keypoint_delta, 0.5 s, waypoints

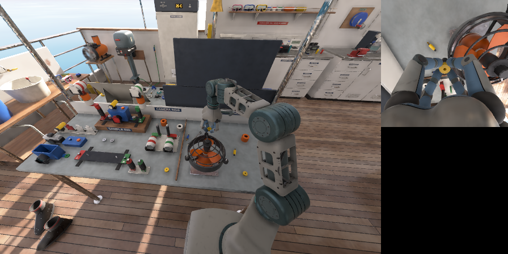R 114 537 526, 0 100 0, -88 0 -48, 21, tips 0 -19 157, 20 0 157, 0 21 157, -20 0 157. Base. Head 9 45. Camera 735, 0 71 71, 100 0 0

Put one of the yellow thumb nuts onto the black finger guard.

R486510502483500498518499500t500509496i485500493m500486493r514500493 B500500500
